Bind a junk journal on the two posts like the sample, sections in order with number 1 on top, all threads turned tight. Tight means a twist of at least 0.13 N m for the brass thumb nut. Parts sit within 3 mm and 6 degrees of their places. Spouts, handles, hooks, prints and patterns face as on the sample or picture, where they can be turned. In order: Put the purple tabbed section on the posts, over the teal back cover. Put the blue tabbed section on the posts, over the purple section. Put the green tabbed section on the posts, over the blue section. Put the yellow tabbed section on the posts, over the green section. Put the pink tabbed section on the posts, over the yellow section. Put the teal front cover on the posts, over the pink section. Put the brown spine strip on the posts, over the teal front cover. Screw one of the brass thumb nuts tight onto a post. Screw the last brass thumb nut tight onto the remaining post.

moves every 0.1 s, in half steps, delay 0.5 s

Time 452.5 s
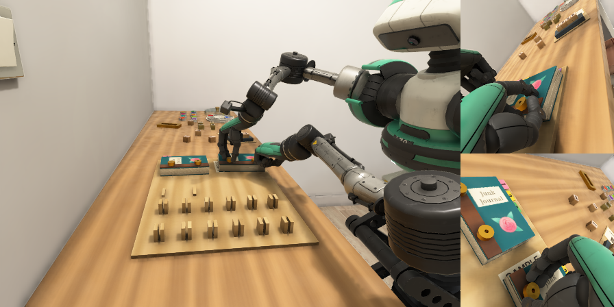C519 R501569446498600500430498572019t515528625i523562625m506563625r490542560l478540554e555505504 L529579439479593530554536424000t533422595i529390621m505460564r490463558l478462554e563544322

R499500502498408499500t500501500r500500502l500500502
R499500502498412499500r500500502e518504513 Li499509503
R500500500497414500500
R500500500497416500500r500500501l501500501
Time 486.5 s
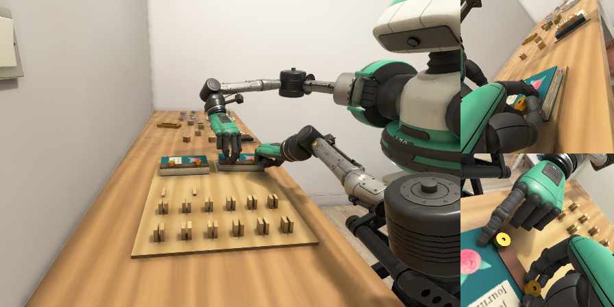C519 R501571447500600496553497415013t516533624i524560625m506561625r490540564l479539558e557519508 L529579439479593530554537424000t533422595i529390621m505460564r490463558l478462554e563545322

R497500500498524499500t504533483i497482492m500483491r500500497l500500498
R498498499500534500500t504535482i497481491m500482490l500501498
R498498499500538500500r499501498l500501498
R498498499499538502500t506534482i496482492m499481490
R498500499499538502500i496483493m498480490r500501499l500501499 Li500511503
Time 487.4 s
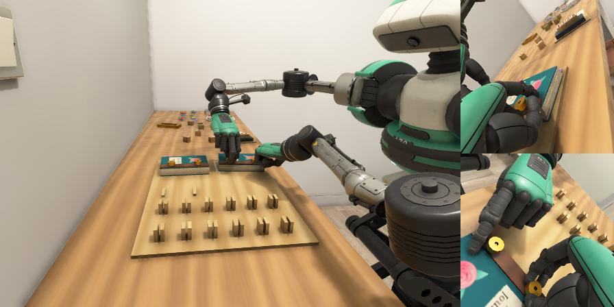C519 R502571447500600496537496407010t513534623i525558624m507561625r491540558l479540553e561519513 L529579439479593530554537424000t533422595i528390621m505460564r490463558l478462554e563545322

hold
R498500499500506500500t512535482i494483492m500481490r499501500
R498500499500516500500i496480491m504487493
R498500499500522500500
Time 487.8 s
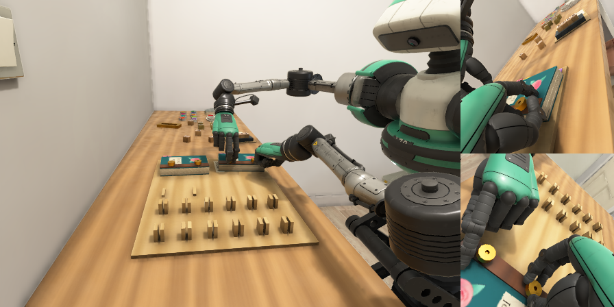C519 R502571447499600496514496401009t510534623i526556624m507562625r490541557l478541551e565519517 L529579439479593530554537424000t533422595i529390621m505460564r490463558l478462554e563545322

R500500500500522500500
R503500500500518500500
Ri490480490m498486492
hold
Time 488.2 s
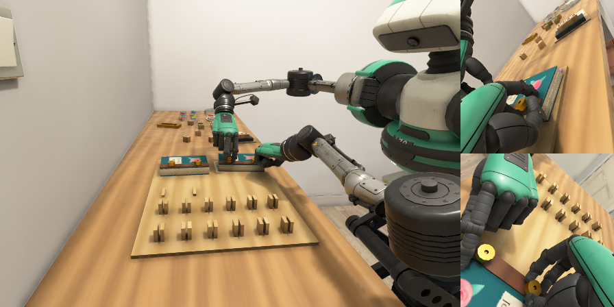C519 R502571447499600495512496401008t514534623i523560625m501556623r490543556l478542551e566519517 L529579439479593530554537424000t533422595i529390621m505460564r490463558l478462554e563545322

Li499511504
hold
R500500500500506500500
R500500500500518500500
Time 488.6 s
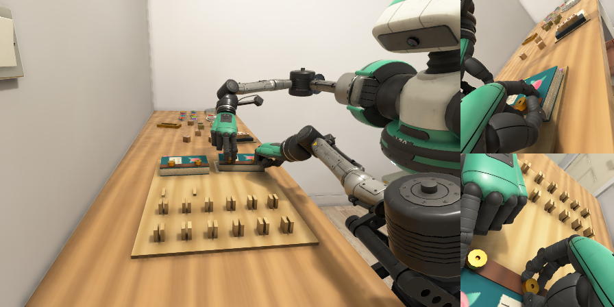C519 R501571447498600495497495400008t516534623i530558625m507558624r489543556l478542551e569519519 L529579439479593530554537424000t533422595i529390621m505460564r490463558l478462554e563545322

R500500500500526500500
R500500500500530500500
R500500500500524500500
Ri499476489m501487493
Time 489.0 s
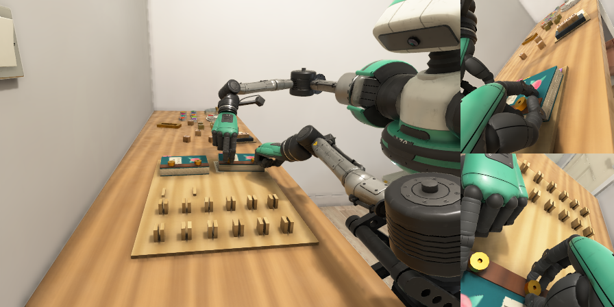C519 R501571447498600495497495400010t513534623i522561625m504558624r489543556l478542551e569519519 L529579439479593530554537424000t533422595i529390621m505460564r490463558l478462554e563545322

Li500511503
R503500500
hold
Rt506519493i495489496m499492497 Li499511503
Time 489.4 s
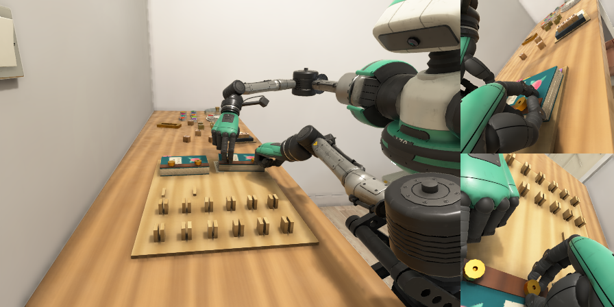C519 R501571446497600496481495402010t513534623i521562625m504558624r489543556l478542551e572519522 L529579439479593530554537424000t533422595i529390622m505460564r490463558l478462554e563545322

Rt500499500i499501500m500499500
Ri499502500m500501500
Rt500499500i500502500m500501499
Rt501499500i500502500m500501499
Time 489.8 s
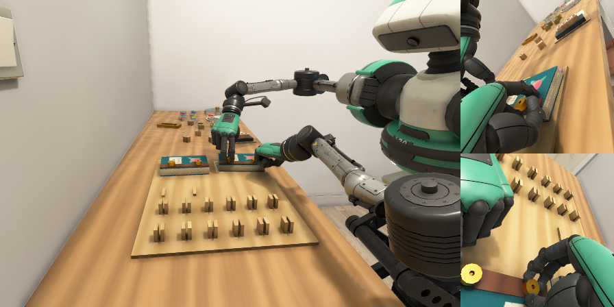C519 R501571447497600496476495403009t513535623i528559625m507558624r489543556l478542551e573519522 L529579439479593530554537424000t533422595i529390621m505460564r490463558l478462554e563545322

Rt501498500i500503500m500502500
Rt502492500i499507500m500508500r500498503l500499503
Rt502493501i498506501m500510501r501497504
Ri498504501m500507501r501497504l501498506
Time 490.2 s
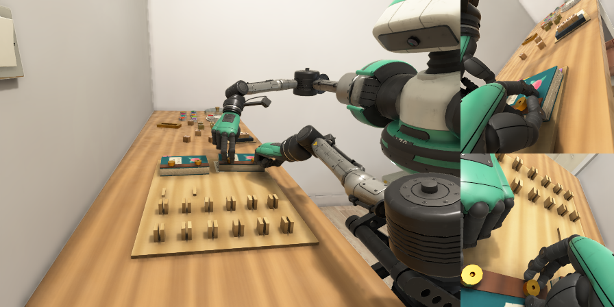C519 R501571446497600495476495403014t512532623i527561625m506561624r489543556l478542551e573519522 L529579439479593530554537424000t533422595i529390621m505460564r490463558l478462554e563545322

Ri498502500m500501501r500499505l500499503
Rr500500504l500500503
Rr500501503l500500502
R500500500500492500500r500500502e495494496 Li499511504
R500500500500480500500r500500502e489494492
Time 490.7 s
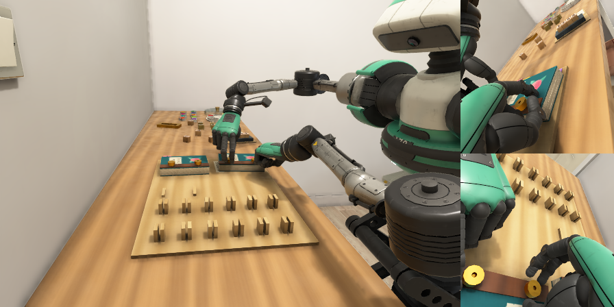C519 R502571446497600496476495403027t514525624i526568625m506568624r490541559l478541553e573519522 L529579439479593530554537424000t533422595i529390621m505460564r490463558l478462554e563545322

R498498499500470500500l501500501
R497500500500468500500
R497500500500468500500
R499500502500466500500l500499501 Li499511503
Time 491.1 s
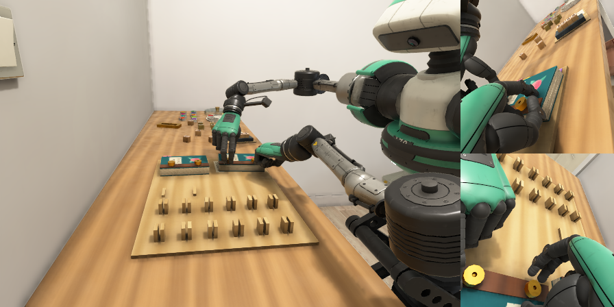C519 R502571446497600496476495403031t514524624i524569625m506570625r490540564l478540557e573519522 L529579439479593530554537424000t533422595i529390621m505460564r490463558l478462554e563545322

R499500502500466500500
R498500499500468500500 Li499511503
R498500499500468500500
R499500502501468498500e473494477
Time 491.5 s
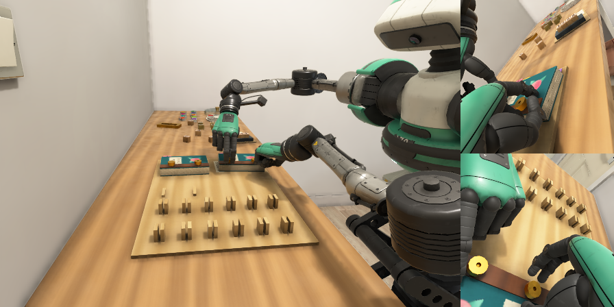C519 R502571446498600495495495400031t514524624i524570625m506569625r490540566l479540559e570518520 L529579439479593530554537424000t533422595i529390621m505460564r490463558l478462554e564545322

R499500502501468498500
R498500499500466500500
R498498499500474500500 Li500512504
hold
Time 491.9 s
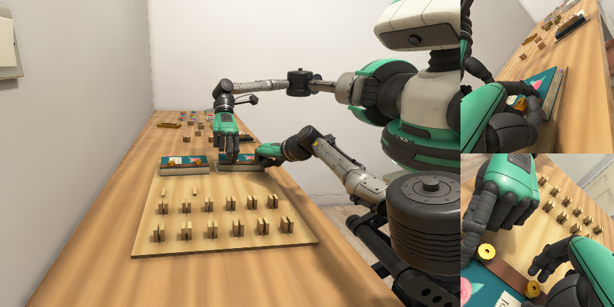C519 R502571446499600495520495402031t514524624i524570625m506569625r490540566l479539560e564519516 L529579439479593530554537424000t533422595i528390621m505460564r490463558l478462554e564545322

R499500502500498500500
hold
hold
hold
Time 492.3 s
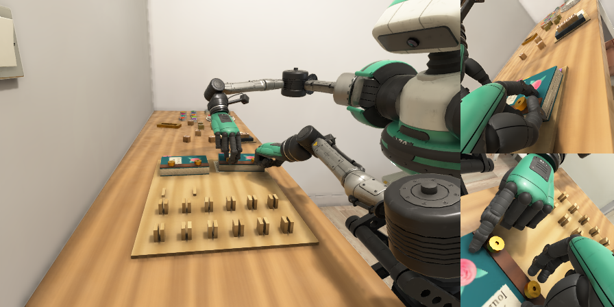C519 R502571446500600495544496410031t514524624i524570625m506569625r490540566l479539560e559519511 L529579439479593530554537424000t533422595i529390621m505460564r490463558l478462554e563545322

hold
R499502502
hold
hold
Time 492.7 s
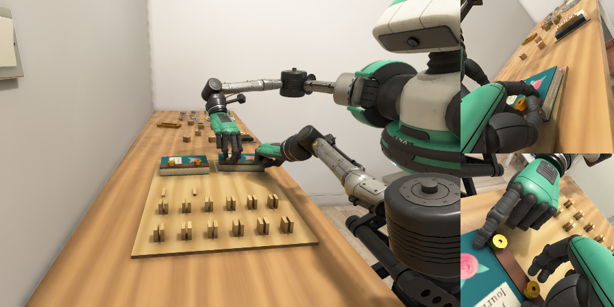C519 R501571446500600495548496412031t514524624i524570625m506569625r490540566l479539560e558519509 L529579439479593530554537424000t533422595i529390621m505460564r490463558l478462554e563545322

Li499512503
hold
Rt501503500i499497500m500497500
Rt501505500i499495500m500495500
R502500501t500505500i500495500m500495500
Rt500504500i500495500m500495500
Rt500504500i500495500m500495500
Rt500504500i500495500m500497500
Rt500504500i500495500m500500499
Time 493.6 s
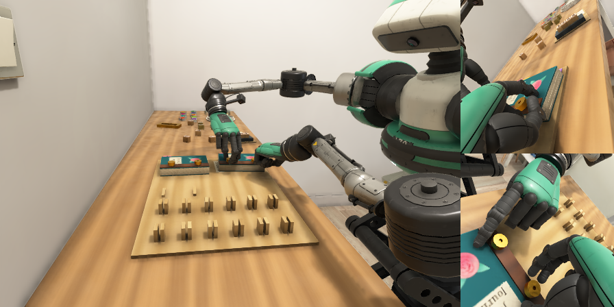C519 R501571447500600495548496412027t515525624i524568625m506568625r490540566l479539560e558519509 L529579439479593530554537424000t533422595i529390621m505460564r490463558l478462554e563545322

Rt500506498i500497499m500495498
Rt502521492i498490496m499487495r500501498l500501498 Li499512504
Rt503529488i497486494m499484493r500500497l501500497
Rr500500497l501501497
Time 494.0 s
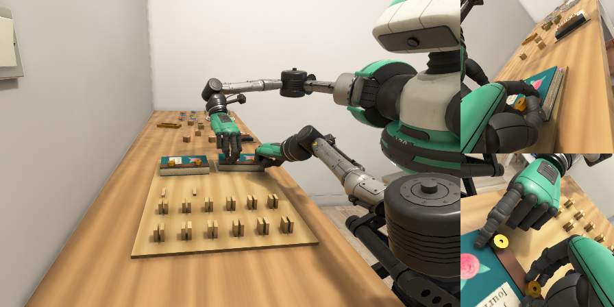C519 R502571447500600495548496412016t515531624i524562625m506563626r490540566l479539560e558519510 L529579439479593530554537424000t533422595i529390621m505460564r490463558l478462554e563545322

Rm500484493r500500497l501501497
Rr500500497
Rr500500497l500500498
Rr500500497l500500498
Rt501527489l500500498
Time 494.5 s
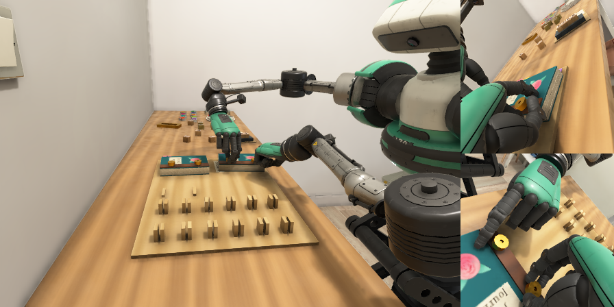C519 R502571447501600496548496412011t516534624i523559625m506561625r490540564l479539557e558519510 L529579439479593530554537424000t533422595i529390621m505460564r490463558l478462554e563545322

Rr500501497l500501498 Li500512504
R497500500500502500500
R498500499500516500500
R498500499500530500500t501529487i498486494m499483492r499501499l500501499
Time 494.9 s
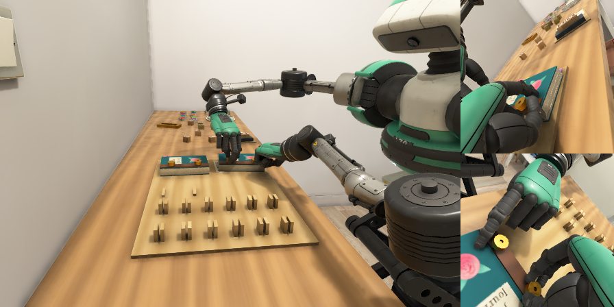C519 R502571447500600495548496412011t517534624i523559625m507561626r490540560l479540555e558519510 L529579439479593530554537424000t533422595i529390621m505460564r490463558l478462554e563545322

R498498499500536500500t502532485i497484494m498481491
R498498499500534500500t503536482i497483493m498479489r499501499
R497498500499522502500t505537480m499478488r500502499
Ri497483492m502480489
R497498498498502499500 Li499511503
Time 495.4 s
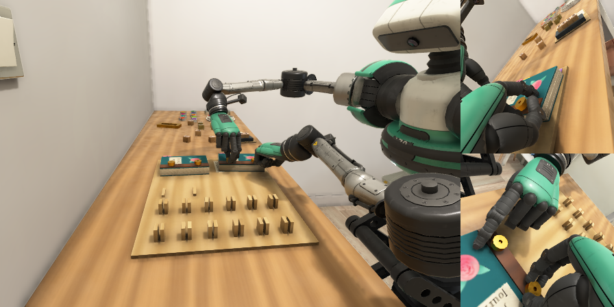C519 R502571447500600496546496411011t517534624i523559625m507561626r491541557l479541552e559519511 L529579439479593530554537424000t533422595i529390622m505460564r490463558l478462554e563545322

Rt505533484i495485494m498480490 Li499511503
Rt504537480i494483492m495479488
Rt504538480
Rt506538480i495484493m493477488
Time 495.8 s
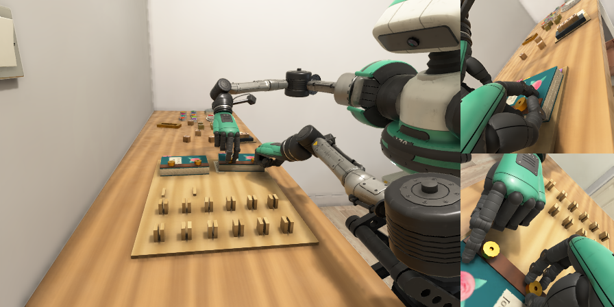C519 R502571447499600496523496403009t513535623i525557625m504560625r490542556l478542551e564519515 L529579439479593530554537424000t533422595i529390622m505460564r490463558l478462554e563545322

R500500500500506500500t505531486i496489495m494480490l500500499
R500500500500514500500t506533485i496488495m494479490e513492510
R500500500500520500500t507536481i496485493m494477488
R502500501500524500500t507530486i497489495m494480490
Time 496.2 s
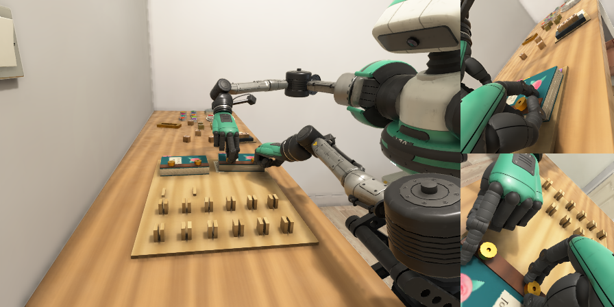C519 R502571446499600495522495403011t514534624i525557625m511562626r490543556l478542551e564519515 L529579439479593530554537424000t533422595i529390621m505460564r490463558l478462554e563545322

R502500501500518500500t509531485
R500500500500508500500t511534483i497487495m498478488
R498498499t512537480i496485493m502478488
Rl500500501
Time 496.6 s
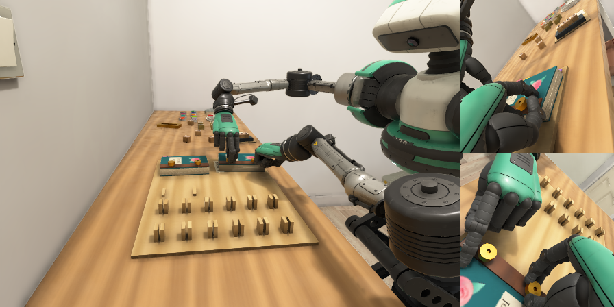C519 R502571446499600495517495402011t513534624i525557624m511562626r490543556l478542550e565519516 L529579439479593530554537424000t533422595i529390621m505460564r490463558l478462554e563545322

hold
R498498499500510500500
R500498497500524500500
R500498497500526500500 Li500511503
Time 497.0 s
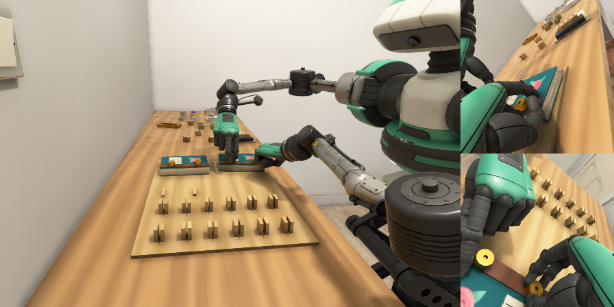C519 R502571447498600495506495400009t512535623i524556624m504562626r490544556l478542550e568518519 L529579439479593530554537424000t533422595i529390621m505460564r490463558l478462554e563545322

R498498499499516502500
R498498499
R498498499500502500500
hold
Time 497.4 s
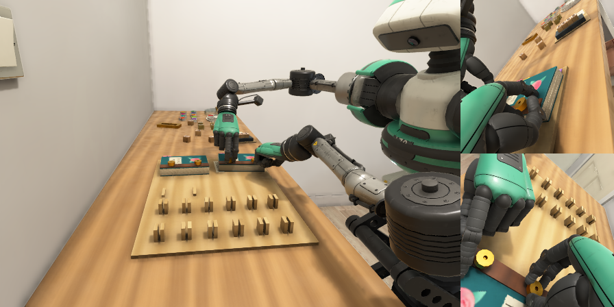C519 R502571447498600495503495400009t512535623i524556624m503561626r490544556l478542551e568518519 L529579439479593530554537424000t533422595i529390621m505460564r490463558l478462554e563545322

Rt514537480i497485493m502477487
Rt508520493i498492497m502488495
Rt499500500i499500500m499500500
Rt500499500i499501500m499501500
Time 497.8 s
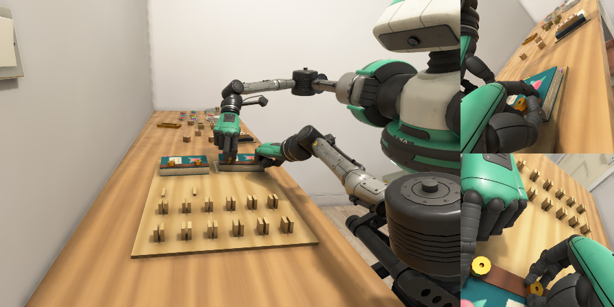C519 R503571447497600495492495400009t511535623i524556624m503562626r490544556l478542551e571519521 L529579439479593530554537424000t533422595i529390621m505460564r490463558l478462554e563545322

Rt500499500i500502500m499501500
Rt501499500i500502500m499502500
Ri500502500m499502500
Rt503492499i500510500m501508499r500498504l501498502
Rt504491500i500512500m503506499r500499503l500499503
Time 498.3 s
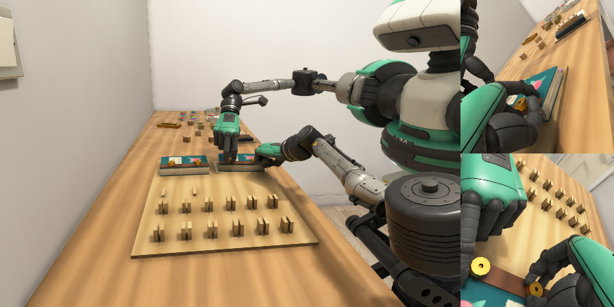C519 R503571446498600495492495400012t510533624i524557624m503563626r490544556l478542551e571518521 L529579439479593530554537424000t533422595i529390621m505460564r490463558l478462554e563545322

Rt503494501i500509501m503503500r500498506l501498505
Rt502498501i500503501m502500500r500499504l500500504
Rr500500504l501500502 Li499511504
Rt501501500i500499500r500500502l500500502
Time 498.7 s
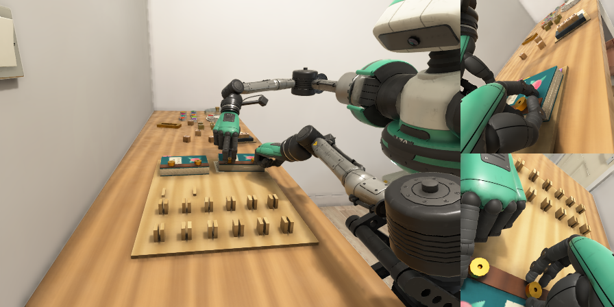C519 R502570446497600495491495401017t511530624i524560625m502565626r490543556l478542551e571518521 L529579439479593530554537424000t533422595i529390621m505460564r490463558l478462554e563545322

Rr500500502
Rr500500502l500500502
Rr500500502
Rr500499501l501500501
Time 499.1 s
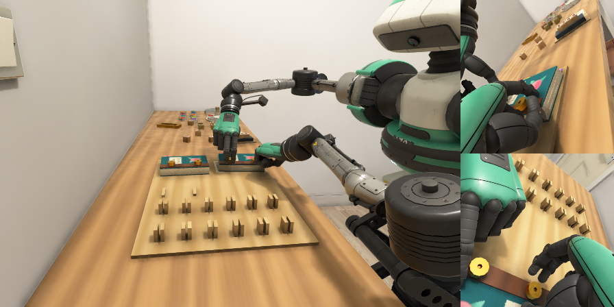C519 R502570446497600495491495401032t514523624i524571625m506570625r490541562l478540556e571518521 L529579439479593530554537424000t533422595i529390621m505460564r490463558l478462554e563545322

Rr500499501
R500492500l501499501
R500478500
R499466502 L500504500
R499462502 L501488498496500499500i500511503
R500462500 L501474488498500499500
R501462498 L505468471i499508502
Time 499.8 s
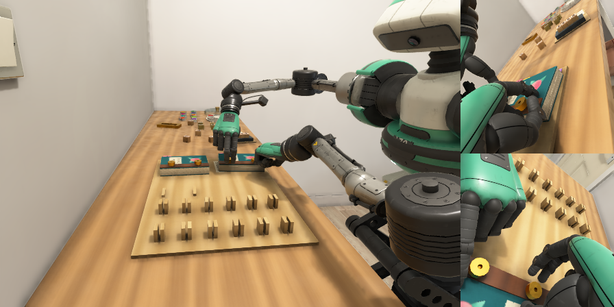C519 R502570446498600495491495401031t515524624i524570625m506570625r490540566l479540559e571518521 L529579439479593530554537424000t533422595i529390622m505460564r490463558l478462554e563545322

R501470498 L508470453500500500500i499500500
Re498492499 L510474440i500492498
R500498500 L513478427500500500500i501490497e536472432
L513480417i501493497e548468424
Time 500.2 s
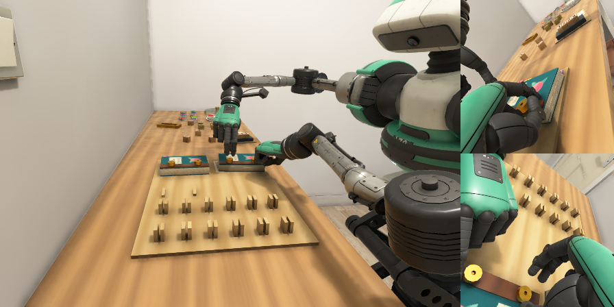C519 R502563447497600495491495401031t515524624i524570625m506570625r490540566l479539560e571517521 L529578439479593530554536424000t533422595i529397624m505460564r490463558l478462554e563544322

L511484433i500496499e543474440
L507494468
hold
hold
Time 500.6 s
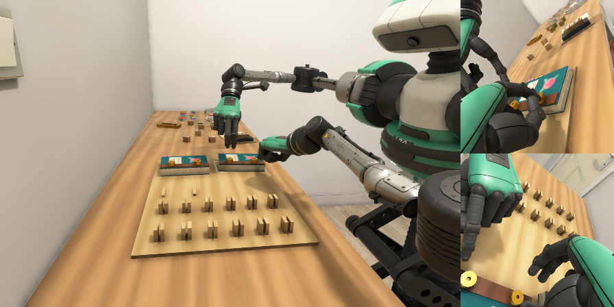C519 R502559446498600495491495401031t515524624i524570625m506570625r490540566l479539560e571515521 L531572428479593530554537424000t533422595i528396623m505460564r490463558l478462554e566540313

hold
R516500499500486500500 L467498497496514499500
R532502501500472500500 L434496495492528497500
R535504504500466500500 L418492493492534497500
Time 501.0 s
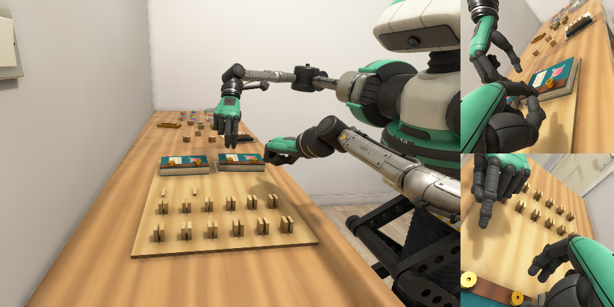C519 R503558446497600495491495401031t515524624i524570625m506570625r490540566l479539560e571515521 L533569417479593530554537424000t533422595i529390622m505460564r490463558l478462554e574536301

R534506505500466500500 L415488493492534497500
R535504504500466500500 L418486493491532498500
R536504502501468498500 L424488497494532498500
R535504504501468498500 L430492502494532498500
